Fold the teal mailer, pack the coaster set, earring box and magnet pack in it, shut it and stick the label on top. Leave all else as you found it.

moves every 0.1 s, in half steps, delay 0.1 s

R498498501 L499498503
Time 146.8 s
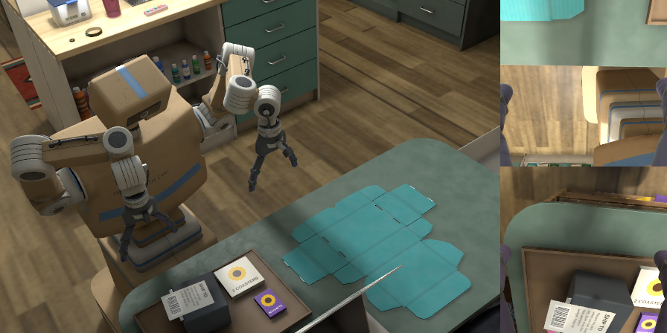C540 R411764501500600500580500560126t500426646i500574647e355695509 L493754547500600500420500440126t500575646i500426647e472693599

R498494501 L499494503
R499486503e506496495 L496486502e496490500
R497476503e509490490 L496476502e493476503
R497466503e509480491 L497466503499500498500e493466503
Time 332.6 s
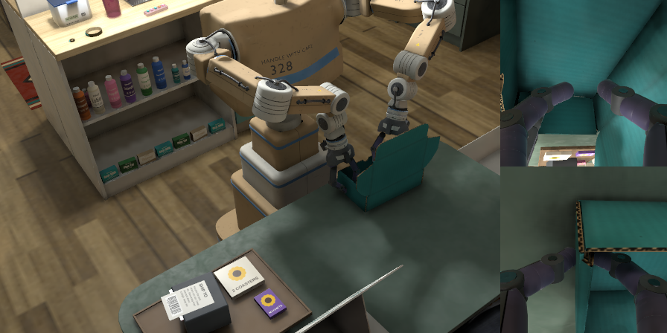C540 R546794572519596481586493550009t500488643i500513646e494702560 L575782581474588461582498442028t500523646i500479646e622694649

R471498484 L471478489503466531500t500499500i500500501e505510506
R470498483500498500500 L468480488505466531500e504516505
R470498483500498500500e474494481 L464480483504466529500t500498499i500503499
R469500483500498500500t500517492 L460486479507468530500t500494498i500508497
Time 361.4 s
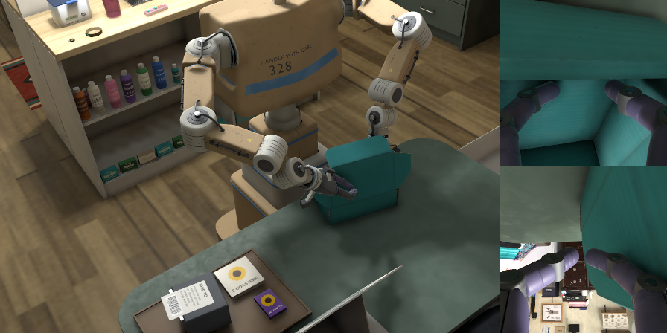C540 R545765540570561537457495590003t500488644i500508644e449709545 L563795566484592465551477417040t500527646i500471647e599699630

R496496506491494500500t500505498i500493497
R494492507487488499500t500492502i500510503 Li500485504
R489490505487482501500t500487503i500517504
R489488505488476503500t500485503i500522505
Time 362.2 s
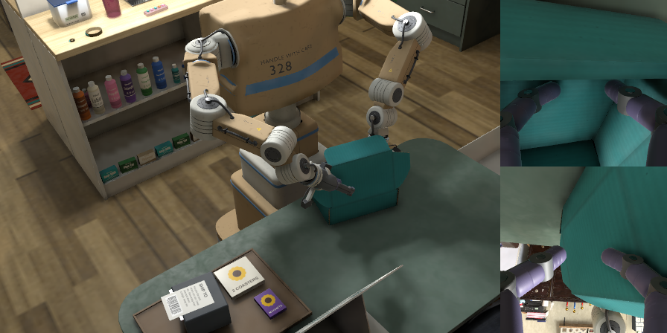C540 R536759538557568545436503576035t500476646i500527647e453697544 L563795566483592465551477417040t500527646i500471647e599699629

R421428470t500501500i500504501 Li500487505
R434438475i500501501 L503520503
R466464487i500495500
Ri500493499
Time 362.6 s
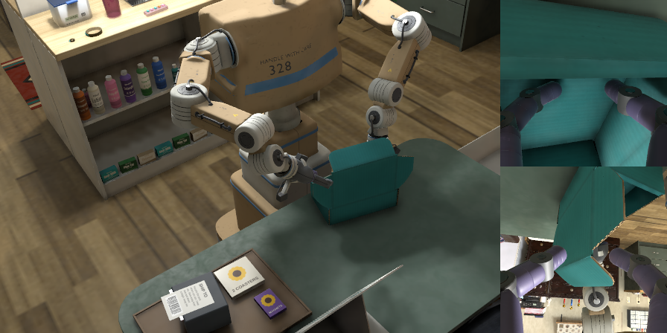C540 R523747533557568545435504576037t500476646i500530647e445690544 L563795567484592465551477417039t500527646i500472647e599699630

Ri500493499 Li500487504
hold
R503498501496494500500t500499500i500498500 L503514503t500501500
R507498497484480498500 L503496501497494497500i500487503
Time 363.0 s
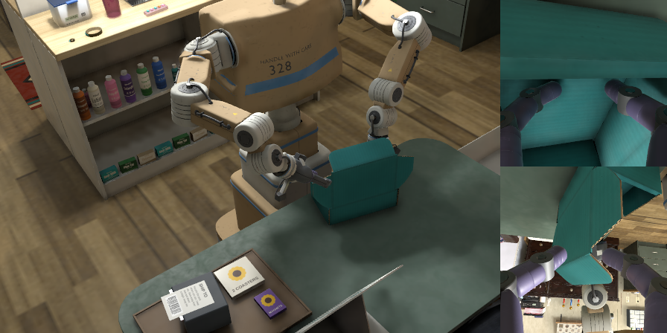C540 R523747533557569545434505575031t500476646i500524647e446689544 L563795567484592465551477417039t500528646i500472648e599698630

R513498494474466496500t500498500i500501500 L498482501496484502500t500504500i500482502
R514496496472462495500t500499500 L488482503500466509500
R512496497470462496500t500499500 L484484503500450515500t500507500i500492498
R512496497470462496500i500501500 L478490501502440519500t500506500i500504497
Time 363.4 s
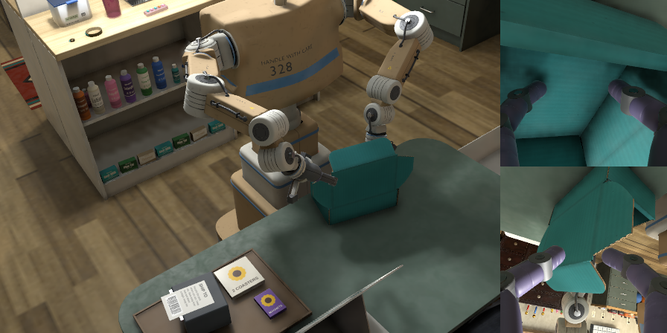C540 R526748531547576545417520553033t500475646i500525647e457682546 L561792566487591462570481431060t500532646i500455650e600698630

R514498496470462496500t500499500i500501500 L478494499504434520500t500506500i500493498
R513500494470464496500 L478496499504434520500t500506500i500502498
R513500494470462496500t500499500i500501500 L480498500504440518500t500510500i500497499e478518490
R514498496470462496500t500499500i500501500 L484504503502452514500
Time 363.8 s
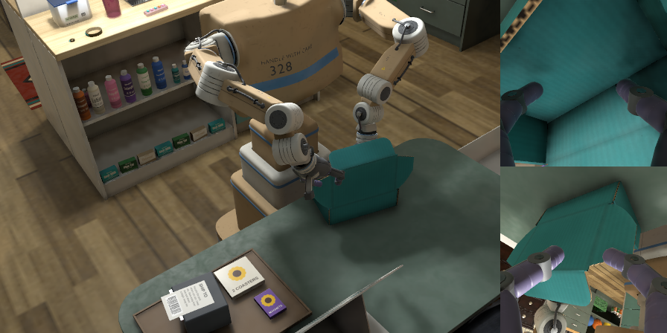C540 R528748529538583540408530526035t500474646i500525647e464678548 L557792565491591460594494466067t500539646i500456647e598702629

R514498496470462496500t500498500i500502500 L489512505502464510500t500510500i500494500
R514500496470462496500t500499500 L494520505501482506500t500506500
R512500497472464495500t500499500 L498524505
R511500495471462493500 L502528504500500500500
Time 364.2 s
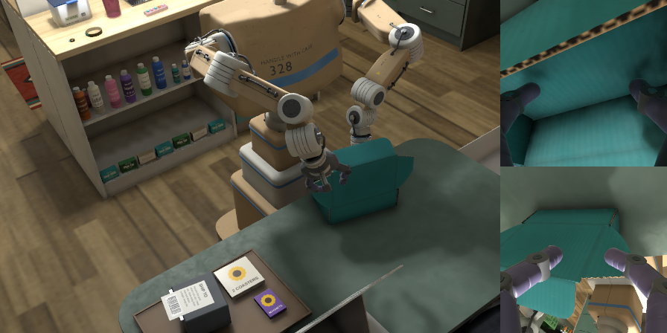C540 R531749527531590531407535491038t500472646i500527647e470674551 L555795566494591459599500487082t500550646i500451647e595706628

R512500497472462495500t500499500i500501500e521498508 L500524504500498500500
R512502497472466495500e520504506 L498518510499490498500
R511512500475470498500e512508501 L498518514502484499500
R508526503481478497500e503514497 L498518514504480498500i500498501
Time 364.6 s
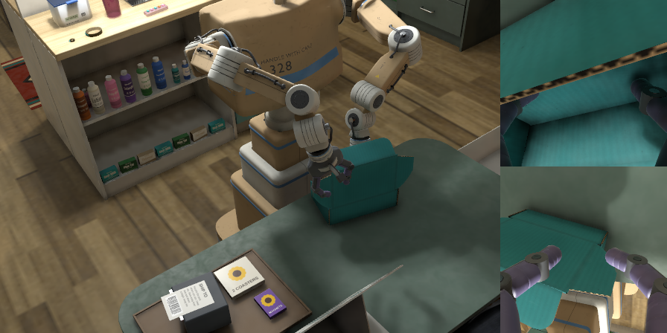C540 R533749525528594520415533460040t500472646i500528647e472672553 L555797566496591458600501491083t500551646i500452646e594708628

R505538511490488498500e499522492 L497518517504480498500
R503548516496494500500e497528488 L495520518502480499500t500498501
R503544516 L495520518502480499500i500496502
R502522510 L496520519504480498500t500497501
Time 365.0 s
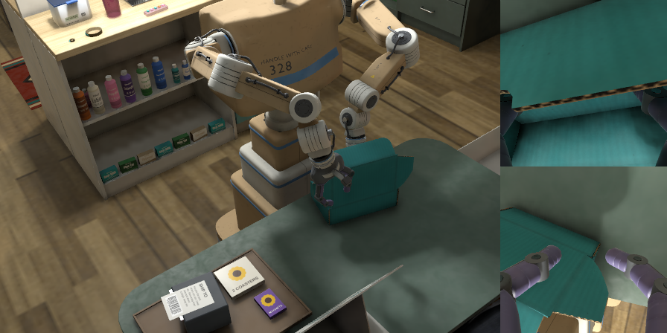C540 R535760527526595516419531450040t500471646i500528647e472677551 L555797568502590457600500506084t500553646i500453646e592710627

R500506504 L495522518504482500500t500496501i500495502
L496526515i500494501
L497528512i500493501
Lt500495500i500492501
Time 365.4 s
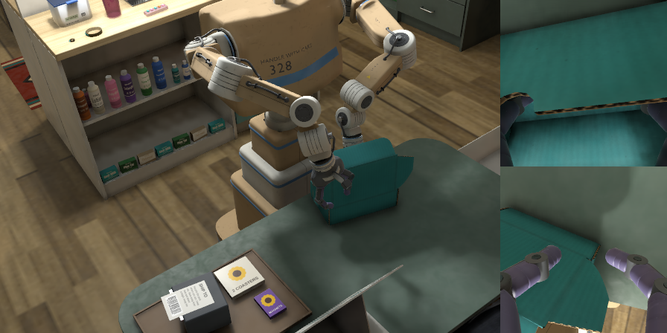C540 R535761528526595516419531450040t500471646i500528647e472678551 L554797569505590458599501513083t500552646i500453646e591710627

hold
L497528512504498500500i500491501
Lt500495501i500491502
L496528511i500491502
Lt500495501i500490502
hold
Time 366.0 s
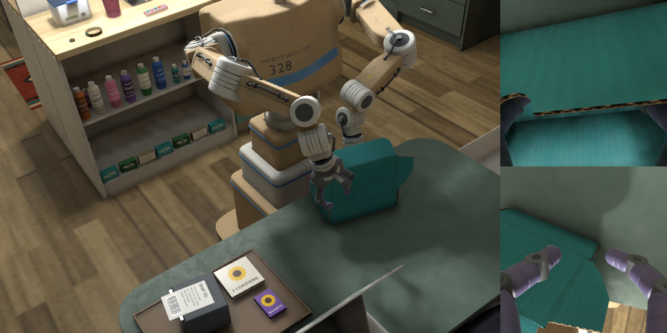C540 R535761528526595516419531450040t500471646i500528647e472678551 L555797569505590457599501514083t500551646i500452646e591710627

Li500489501
Lt500495501
R498498501 Li500489501
Lt500495501i500488501
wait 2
R488506527496518502500t500498500i500501500 Li500487500
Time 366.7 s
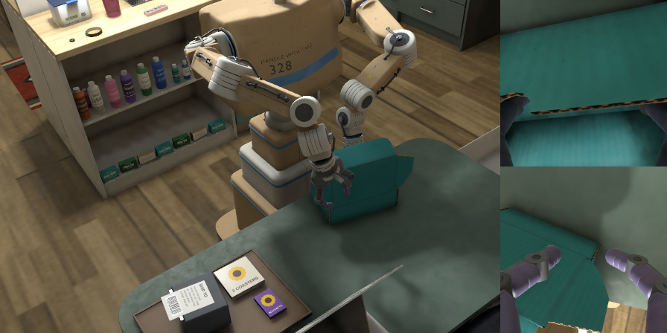C540 R535761527526595516419531450040t500471646i500528647e472678551 L555797569505590457599501514083t500550646i500452647e591710627

R481514550493536503500i500502500
R481510555495542502500
R484508549500542504500t500498500i500503500
R488506536506544504500i500502500 Lt500495500i500487500
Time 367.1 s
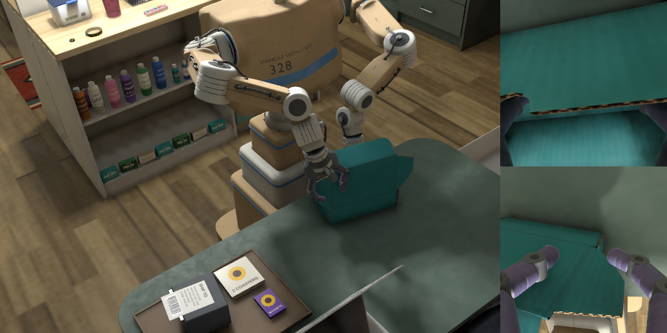C540 R531764538527596504407527475044t500469646i500530647e462678548 L555797569505590457599501514083t500550646i500451647e591710627

R492504526512544503500t500497500i500503500 Li500486500
R495500522519544503500t500498500i500502500 Lt500496500
R494500520522544501500t500497500i500503500
R496498519523542498500
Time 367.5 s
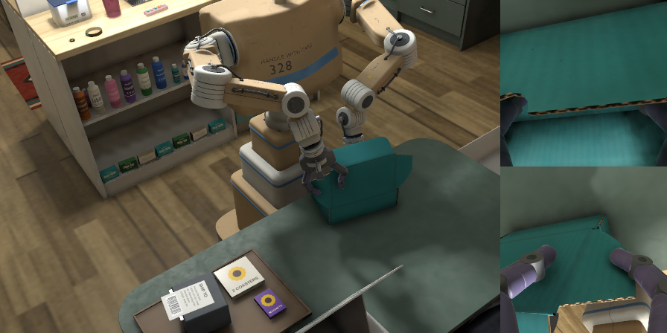C540 R530764542527596506404526506049t500467646i500533647e460680547 L555797569505590458599501514083t500550646i500451646e591710627

R496498519524542496500t500498500i500503500 Li500486500
R496498521525540493500i500503500
R498500521525538491500t500499500
R499498513515524493500
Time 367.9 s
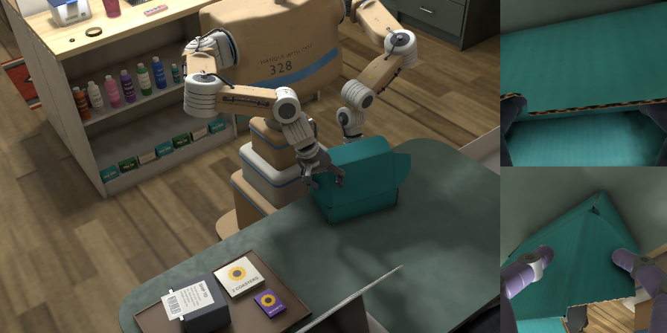C540 R529764546535593515413526543053t500465646i500535647e452686545 L555797569505590458599501514083t500550646i500451646e591710627

R501498506505508498500 Lt500497501i500485500
Ri500502500
hold
R501500502504502498500t500501500i500500499
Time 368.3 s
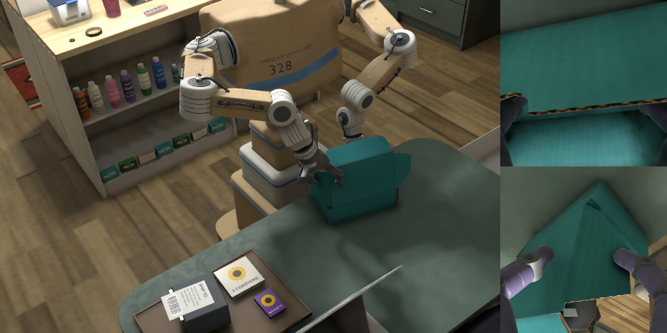C540 R529764547536592516415526546055t500464646i500536647e451686545 L555797569505590458599501514083t500550646i500451646e591710627

R505502502515516493500t500505499i500494499 Li500484500
R511504504527530488500t500509498i500486498
R514504502529536483500t500517496i500474494
R515504500527532481500t500519495i500471492
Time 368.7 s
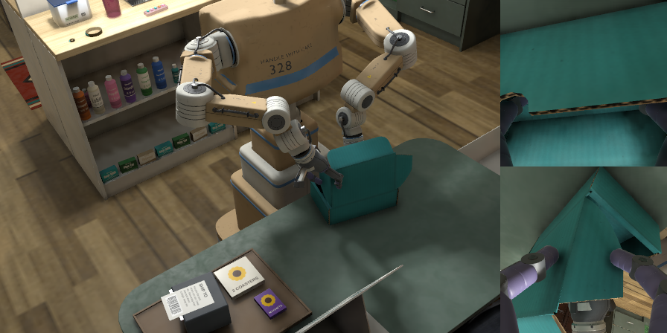C540 R531765547546586522427523564036t500473644i500526645e446692544 L555797569505590458599501514083t500550646i500451647e591710627

R515504500522526481500t500519494i500472490 Li500483500
R514504498520522482500t500510497i500487496 Lt500497501
R514504498518520486500t500509499i500492499e479526503 Li500483499
R514506498518520486500t500507499i500493499e483524501 Lt500498501
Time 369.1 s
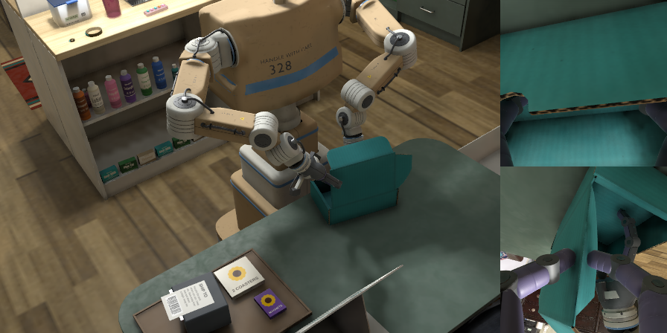C540 R534766546561575526442519579007t500487641i500510641e440699544 L555797569505590458599501514083t500550646i500451647e591710627

R516506502518524486500t500508499i500490498 Li500482499
R516506502518526487500t500509497i500485494
R516506502517524490500t500510496i500483492
R515506500516520493500t500511495i500481490
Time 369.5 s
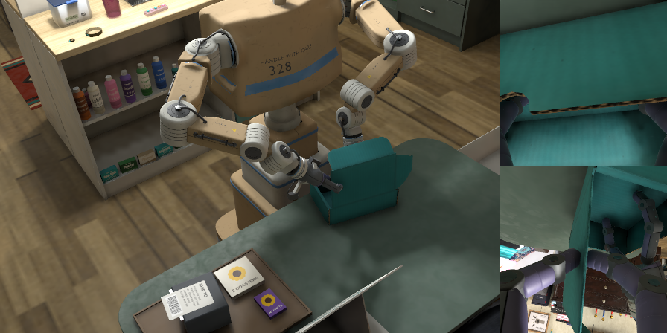C540 R537767545571566523459512591000t500491641i500507641e435705545 L555797569505590458599501514083t500550646i500451647e591711627

R515506500515516495500t500513494i500480489 Lt500498500
R516508502514510498500t500517493i500476488 Li500481498
R515508504508504499500 Lt500498500i500480498
R514506507t500517492i500475487
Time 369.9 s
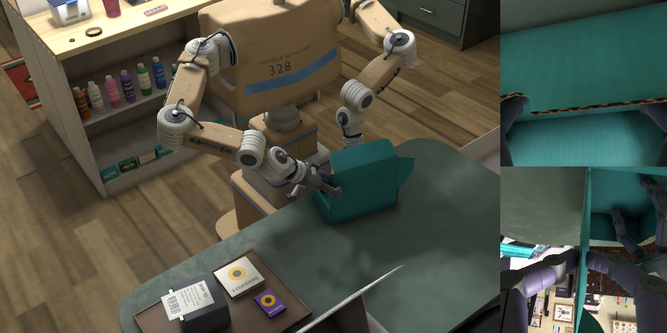C540 R537767544575562523468504595000t500491641i500507640e434707546 L555797569505590458599501514083t500551646i500451646e592711627

Ri500475487 Lt500498501
Rt500515492i500476488
R510504513494494501500t500514494i500478490
R507502516488488503500t500510496i500484494 Li500480499
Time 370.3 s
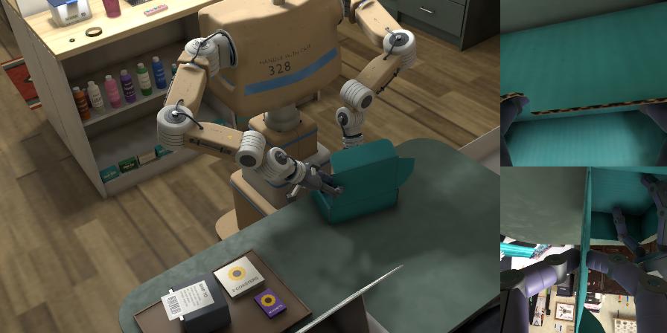C540 R537767544575562523467505594000t500491641i500507641e434707546 L555797569506590458599501514084t500550646i500451646e592711627

R505500515485482505500t500503499i500494498
R501496513487478506500t500499500i500501500 Li500480498
R496492511491472509500t500497500i500502500
R486484504491468510500t500496500i500504500 Li500481498
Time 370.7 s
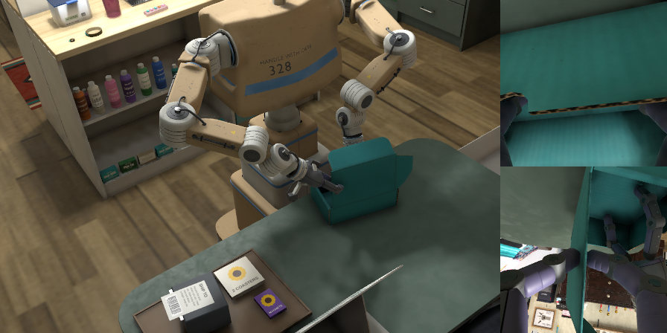C540 R536766546568567528453511587005t500488642i500510642e437703545 L555797569506590458599500514087t500550646i500447646e591711627

R457462493494478507500 Lt500500501
R428440482 Lt500496500i500504501
R418430478t500501499 Lt500490500i500520501
R422430478t500499500i500502501 Lt500481499i500532500
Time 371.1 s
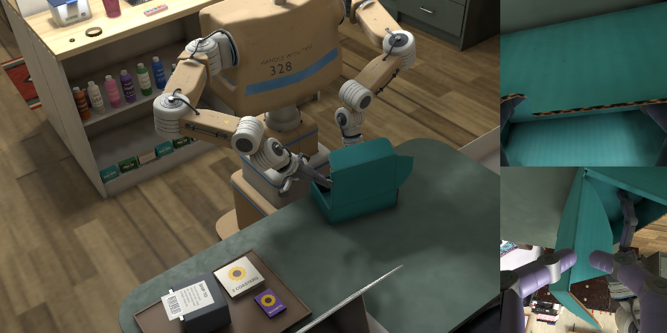C540 R523756542564570532445513582010t500486642i500512641e429696546 L554797569506590458599500515093t500552646i500443646e590711627

R454456490t500495502i500506503 Lt500474498i500539497
R486484498t500493503i500508504 Lt500474498i500536498
Rt500493503i500508503 Lt500481499i500529498
Rt500495502i500506502 Lt500492500i500511500
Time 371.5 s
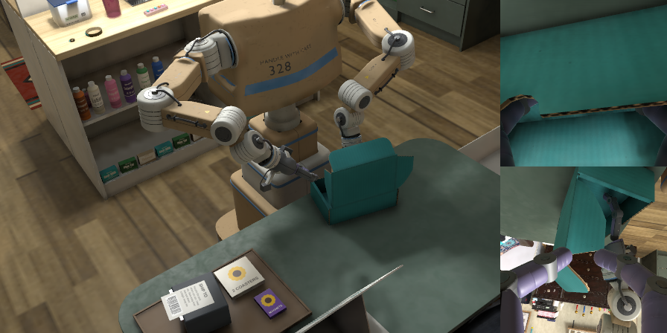C540 R517750541563570533444512582021t500480644i500518645e425693548 L554797569507590458599500515061t500542645i500465645e590711627

R501498502 Lt500498501i500498502
Ri500502501 Lt500500501i500492503
R486498517 L500520509t500500501i500490503
R459498545501502502500 L500510509t500502501i500487503
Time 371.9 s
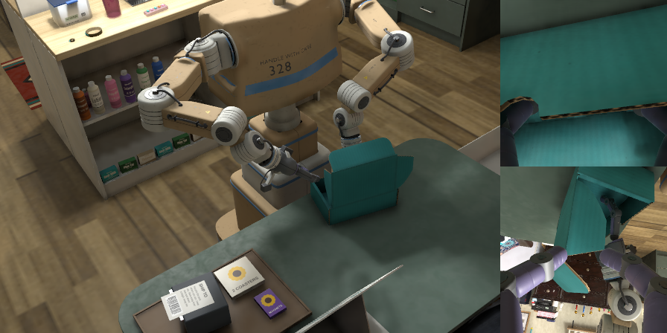C540 R517750541563570533444512582029t500477646i500523646e425693548 L554797569507591458599499515056t500543645i500471644e589711626

R450502560502516505500t500495500i500505500 L500500509t500500501i500488503
R469510558503536512500e442502528 L497492508t500501501i500488502
R490514551505552517500t500491500i500509500 L501478506501504502500t500497501i500492502
R502518545507562521500 L505462506502512504500t500497500
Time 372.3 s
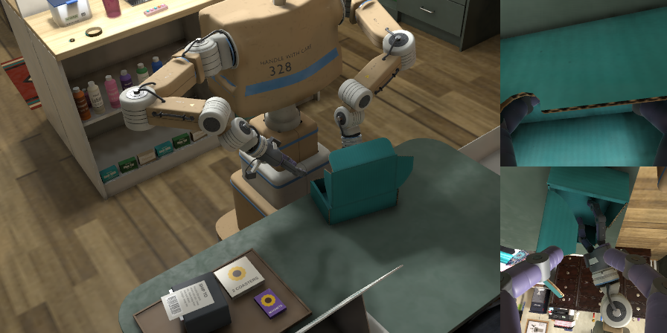C540 R509753552564575519465506593040t500471646i500528646e411694554 L554795570506591459599500514066t500542646i500460647e591709627

R508522542509568525500t500491500i500510500 L513446510504526505500t500498500i500503500
R510522542509570525500i500507500 L524426509506544508500t500491499i500516498e558442522
R512522541509572525500t500490500i500510500 L537420514505560511500t500496500i500505500
R512520541509572525500 L549428522500568511500t500487498i500516497
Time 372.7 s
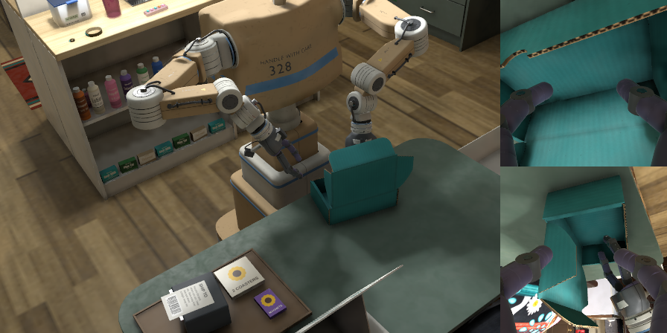C540 R511758560553585494515498599060t500461646i500538646e424691548 L558781572489592463599505484050t500535646i500469646e604699632

R513520540507572525500t500490500i500510500e675438475 L566444530496572511500t500501500i500496500
R513522538507572525500e691414507 L582464536491572510500i500495501
R508516527504556520500e648424528 L587484533486570513500t500507501i500491501
R501506513500530511500 L592498525481570515500
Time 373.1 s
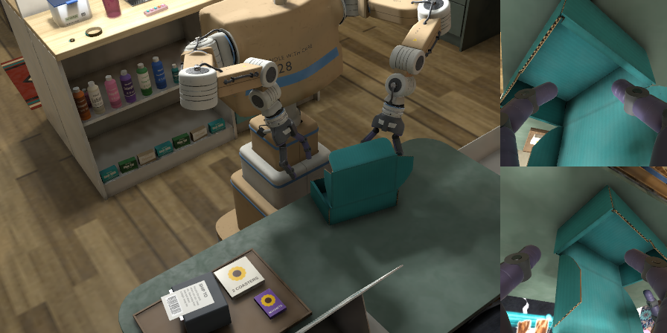C540 R513763567531592477560500580078t500452646i500547647e459675548 L574773578464588470576509436053t500536646i500466646e621694647

L588514511478566519500t500503500i500496500
R496500502 L586526497476564520500
L564542487477554517500t500503500i500496500
L529562481482538513500
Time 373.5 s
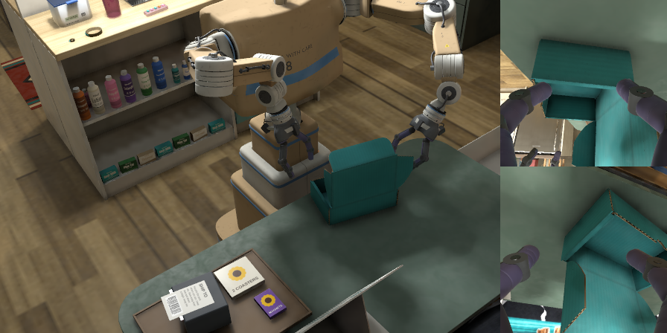C540 R513763567529593476562501578079t500452646i500547647e462674549 L591779578441577478539504408060t500539646i500462646e621700647

L488566479488520508500t500503500i500497500
L455560478495508502500
L453544484
L473520493
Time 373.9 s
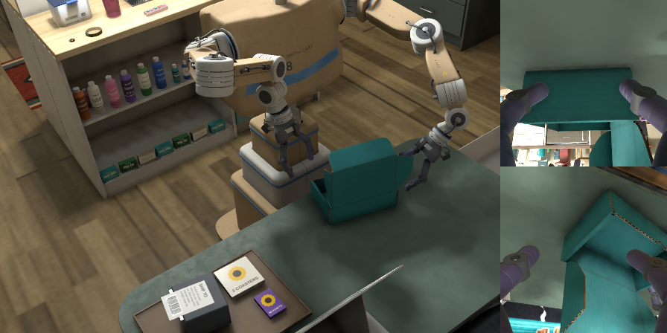C540 R513763567529593476562501578079t500452646i500547647e462674549 L586791574435574481529500404065t500541646i500460646e613709640

hold
hold
hold
L488498499
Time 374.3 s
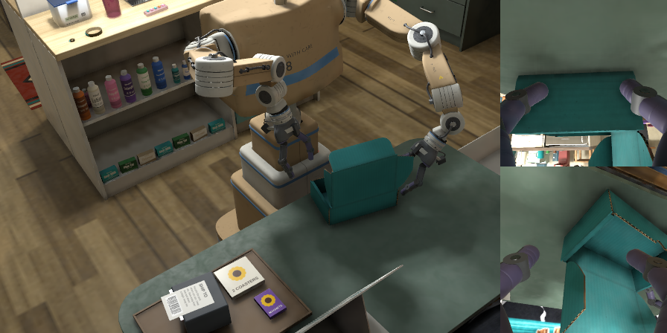C540 R513763567529593476562500578079t500452646i500547647e462674549 L585793573436574480530500405066t500541646i500460646e611712639

L476498495
L460498498500494500500
L448498501500488500500
L445496500500484500500
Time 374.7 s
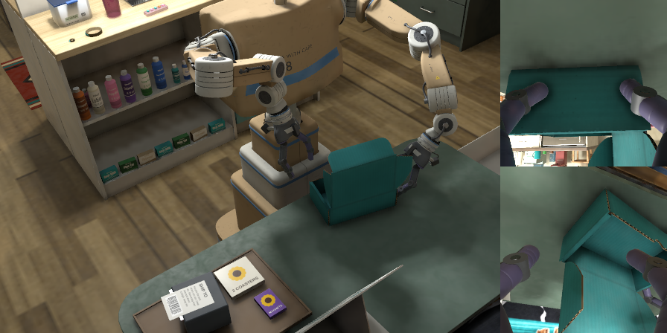C540 R513763567529593476562500578079t500452646i500547647e462674549 L577793572437574477534500406066t500542646i500459646e612712640

L445496500500482500500
L445496498500482500500
L445496498498484501500
L446496496498484501500
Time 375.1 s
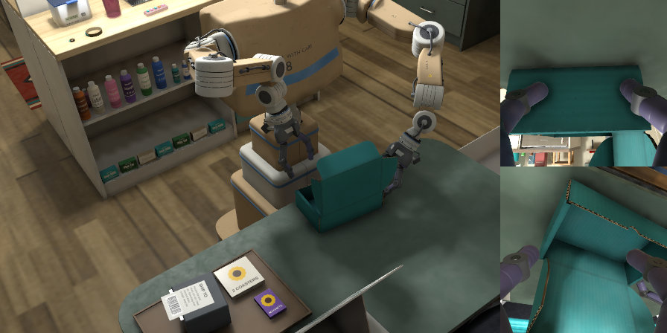C540 R513763567529593476562500578079t500452646i500547647e462674549 L567793571440574471544500410066t500542646i500459646e615713643

L445496494500484500500
L444496492500484500500
L447496489498484501500
L448498486498486501500
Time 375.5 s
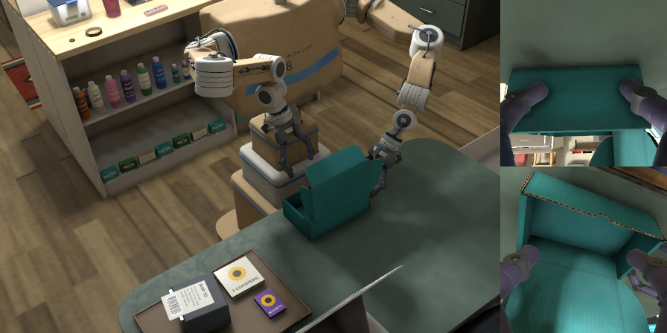C540 R513763567529593476562500578079t500452646i500547647e462674549 L554792569444574462556500417066t500542646i500459646e613717643

L450498481500488500500
L455498478
L458496475
L463496475
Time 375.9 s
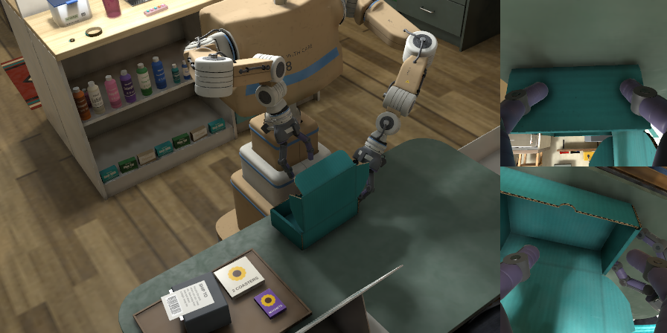C540 R513763567529593476562500578079t500452646i500547647e462674549 L545793564446574460560500420066t500542646i500459646e608719639

L476494485
L510484509499500498500e512482503
L549470535498504495500t500499500i500501500
L575458550495514489500t500493499i500509499
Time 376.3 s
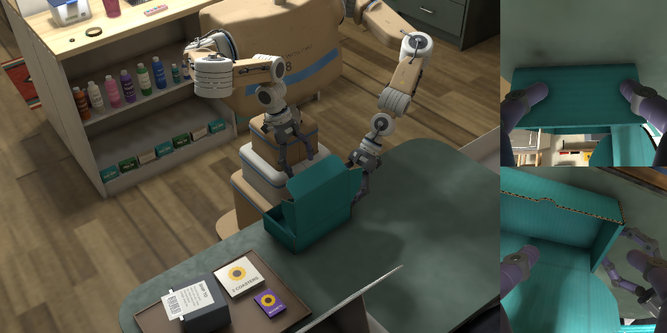C540 R512763567529593476562500578079t500452646i500547647e462674549 L546790564447575460559499420066t500541646i500459646e608716638

L588450555492524482500t500495500i500505500
L591446556490530478500t500494500i500509500
L592444555490532478500t500488498i500517497
L592442555491532475500t500497500i500504500
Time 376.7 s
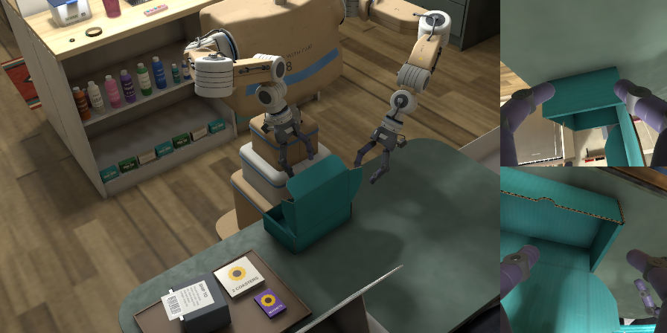C540 R513763567529593476562500578079t500452646i500547647e462674549 L565779576452580464542484410046t500532645i500470646e622703649

L595442556491534475500t500492499i500510498
L596442558491534475500t500502502i500494502
L593444557493532475500t500502501i500498501e523434551
L593442557492532473500t500501501
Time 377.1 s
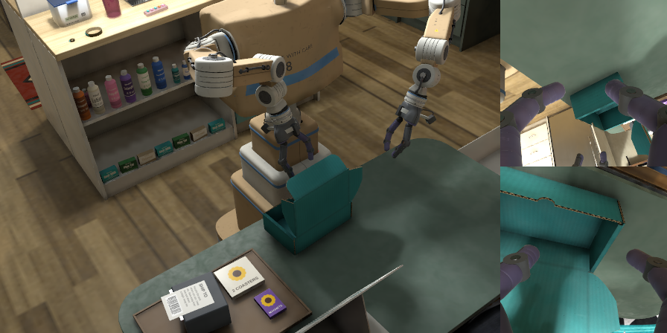C540 R513763567529593476562500578079t500452646i500547647e462674549 L586767588459585468516472405041t500530646i500473646e630689661

L587444553491532475500
L555466535495520485500
hold
L502496504502502499500
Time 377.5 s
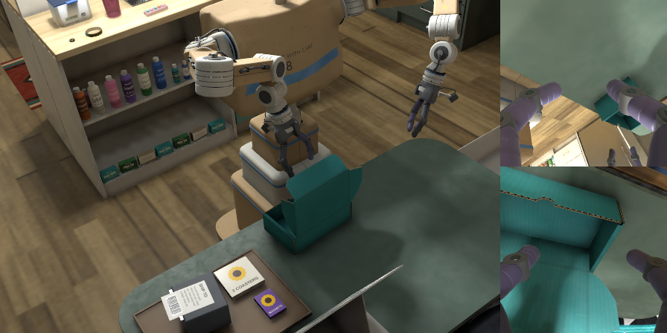C540 R513763567529593476562500578079t500452646i500547647e462674549 L598760595465589470499467406040t500529646i500472646e632682669

hold
hold
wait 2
L497498499
hold
